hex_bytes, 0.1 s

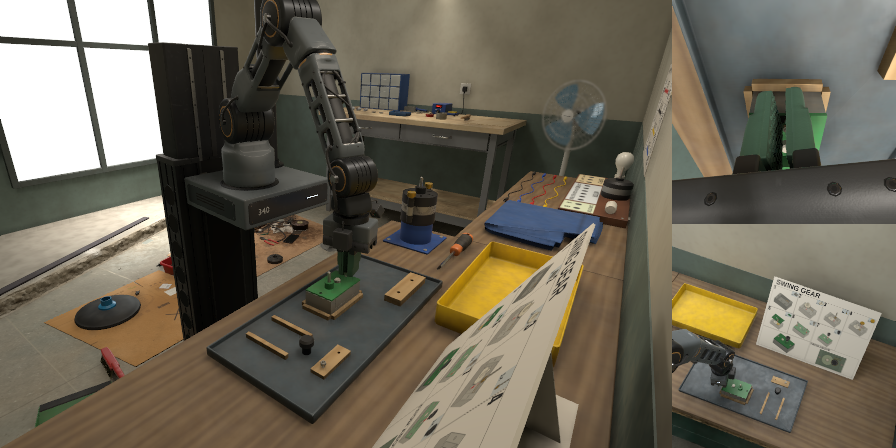R 35 372 701, 0 100 0, 91 0 -42, 8. Base. Camera 432, 1 37 93, 100 -2 0

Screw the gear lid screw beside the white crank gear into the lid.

7FE82D8008097FDAD2FFF800800800
